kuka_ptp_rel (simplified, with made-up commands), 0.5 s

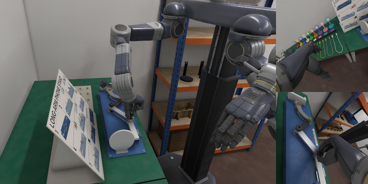R joints -4 83 -109 58 -69 104 26, 409 -25 98, 0 0 -100, -81 -58 0, 21, tips 15 27 124, 24 63 125, 7 63 125, -10 40 64, -21 39 58. L joints 90 50 -40 123 65 -110 0, 337 399 279, 0 0 -100, -100 0 0, 96, tips 15 12 123, 21 -106 124, 4 -106 125, -13 -107 122, -28 -104 102. Torso joints 616. Base. Camera 781 628 613, -47 -75 -47, -87 50 6

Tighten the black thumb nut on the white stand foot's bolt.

R: PTP_REL {A1 14.65, A2 -2.92, A3 5.00, A4 4.77, A5 10.83, A6 -14.48, A7 36.16}
R: GRIP(5.7)
R: SET_thumb({thumb_x 0.4, thumb_y 2.5, thumb_z -0.3})
R: SET_index({index_x -0.2, index_y -2.9, index_z 0.0})
R: SET_middle({middle_x -0.7, middle_y -1.9, middle_z -1.1})
R: SET_ring({ring_x 0.1, ring_y 0.0, ring_z -4.8})
R: SET_little({little_x -0.3, little_y 1.0, little_z -3.4})
